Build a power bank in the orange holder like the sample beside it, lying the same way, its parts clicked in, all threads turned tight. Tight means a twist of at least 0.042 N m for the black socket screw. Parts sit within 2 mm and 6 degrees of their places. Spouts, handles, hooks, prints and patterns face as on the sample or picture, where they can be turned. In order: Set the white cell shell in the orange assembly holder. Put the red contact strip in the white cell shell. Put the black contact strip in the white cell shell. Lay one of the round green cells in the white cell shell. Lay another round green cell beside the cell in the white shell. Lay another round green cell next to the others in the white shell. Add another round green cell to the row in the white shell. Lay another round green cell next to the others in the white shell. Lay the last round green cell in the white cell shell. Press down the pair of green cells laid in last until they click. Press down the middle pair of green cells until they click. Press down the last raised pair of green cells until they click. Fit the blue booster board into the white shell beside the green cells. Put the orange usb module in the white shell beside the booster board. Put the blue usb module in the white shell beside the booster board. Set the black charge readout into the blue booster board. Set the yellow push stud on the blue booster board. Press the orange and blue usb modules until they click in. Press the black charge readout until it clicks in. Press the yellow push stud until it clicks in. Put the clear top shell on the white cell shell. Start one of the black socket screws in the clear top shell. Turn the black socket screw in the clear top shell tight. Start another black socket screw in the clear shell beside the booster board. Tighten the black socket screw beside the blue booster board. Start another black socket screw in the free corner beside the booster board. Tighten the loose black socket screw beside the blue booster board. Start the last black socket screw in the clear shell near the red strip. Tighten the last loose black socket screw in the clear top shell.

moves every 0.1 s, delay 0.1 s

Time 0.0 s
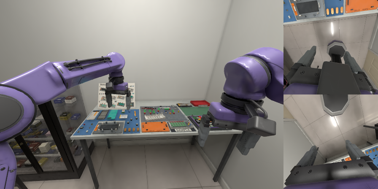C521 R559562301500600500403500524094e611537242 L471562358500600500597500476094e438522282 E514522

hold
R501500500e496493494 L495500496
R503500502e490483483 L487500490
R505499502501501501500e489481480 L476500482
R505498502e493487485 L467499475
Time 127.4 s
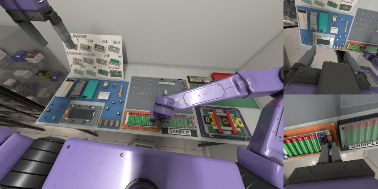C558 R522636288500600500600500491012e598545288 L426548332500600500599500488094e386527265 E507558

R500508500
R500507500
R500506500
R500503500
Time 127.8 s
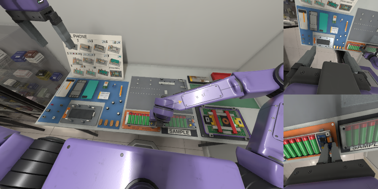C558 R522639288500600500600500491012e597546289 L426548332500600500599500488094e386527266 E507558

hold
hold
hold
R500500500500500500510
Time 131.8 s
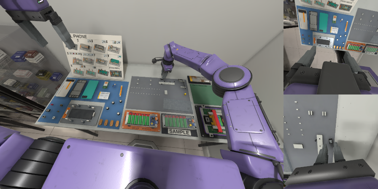C558 R542637376500600500486500599022e574562301 L426548332500600500599500488094e386527265 E507558

R495510500500503500500
R496512500
R498512500
R500511500
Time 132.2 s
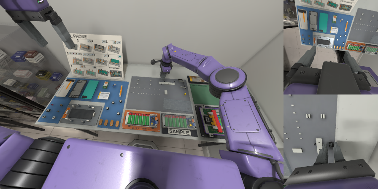C558 R541640376500600500490500599022e573565302 L426548332500600500599500488094e386527265 E507558

R501508500
R500505500
hold
hold
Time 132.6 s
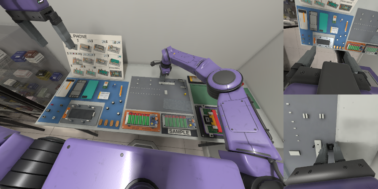C558 R541643376500600500490500599022e572566302 L426548332500600500599500488094e386527265 E507558

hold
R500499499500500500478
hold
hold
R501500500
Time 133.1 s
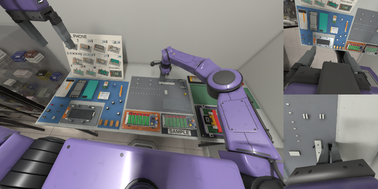C558 R541643376500600500490500599012e573566302 L426548332500600500599500488094e386527265 E507558

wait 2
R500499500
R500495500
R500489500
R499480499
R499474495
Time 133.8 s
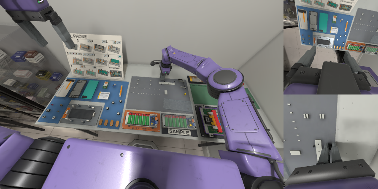C558 R541641376500600500490500599012e573564301 L426548332500600500599500488094e386527265 E507558

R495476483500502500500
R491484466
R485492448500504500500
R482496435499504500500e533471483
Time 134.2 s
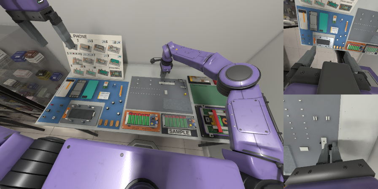C558 R539634371500600500491500600013e579558299 L426548332500600500599500488094e386527265 E507558

R479499427499505500500
R478500424499505500500
R478500424499505500500
R478500424499505500500
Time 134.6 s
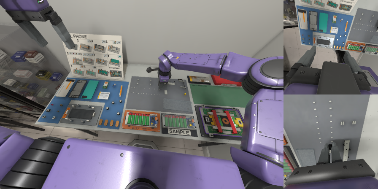C558 R531633343500600501497499600012e592546292 L426548332500600500599500488094e386527266 E507558

R479500424499506500500
R479501425499506500500
R479501426499505500500
R479501429499505501500
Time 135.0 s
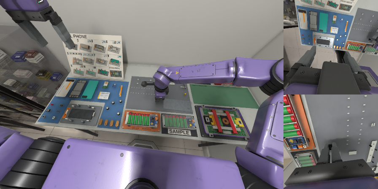C558 R524633320500600501504499600012e594543289 L426548332500600500599500488094e386527266 E507558

R483503441499504501500
R488506456
R493508475499501500500
R497507489
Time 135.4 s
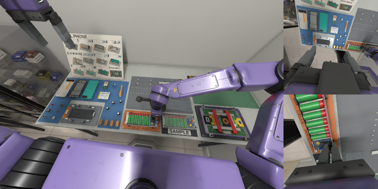C558 R518634296500600501508499600012e592542290 L426548332500600500599500488094e386527266 E507558

R499505497
R500502500
hold
hold
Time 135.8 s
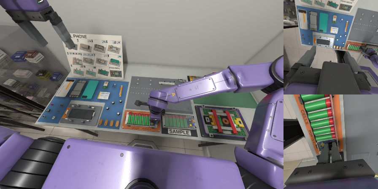C558 R517635295500600500509500600012e592542290 L426548332500600500599500488094e386527265 E507558

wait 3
R500501500
R500503500
R500507500
R500509500
R500509500
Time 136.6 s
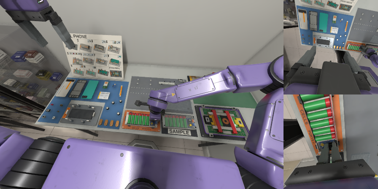C558 R517637295500600500509500600012e591543291 L426548332500600500599500488094e386527266 E507558

R500506500
R500504500
hold
hold
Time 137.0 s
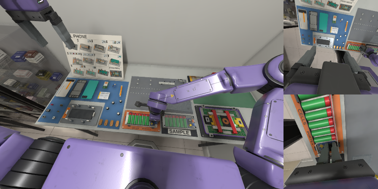C558 R517639295500600500509500600012e591544291 L426548332500600500599500488094e386527266 E507558

hold
R500502500500500500510
R500502500500500500509
hold
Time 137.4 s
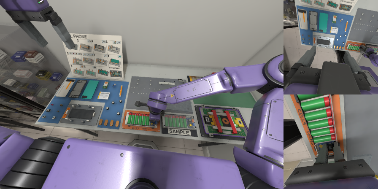C558 R517639295500600500509500600021e591544291 L426548332500600500599500488094e386527265 E507558

hold
R500500500
R500496500
R502489500
R504480502
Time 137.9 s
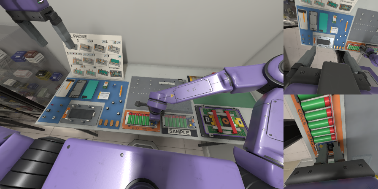C558 R517638295500600500509500600021e591543290 L426548331500600500599500488094e386527265 E507558

R511479507
R523485516
R537493526
R549498534
